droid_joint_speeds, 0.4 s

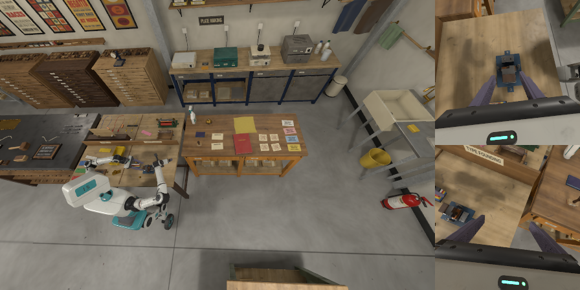R joints -22 120 34 110 -67 57 11, 508 -296 182, 47 22 -86, 42 -91 0, 128. L joints 91 33 -79 109 -85 70 -2, 437 -14 98, 11 -49 -86, -98 -21 -1, 68. Torso joints 314. Base. Camera -9 -1036 1601, 48 14 -86, 18 -98 -6

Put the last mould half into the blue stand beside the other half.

[0.00, 0.00, 0.00, 0.00, 0.00, 0.00, 0.00, 0.00, 0.01, 0.74, 0.08, 0.51, -0.09, 0.05, 0.47, 0.47, 0.000, 0.000, 0.000, 0.000]
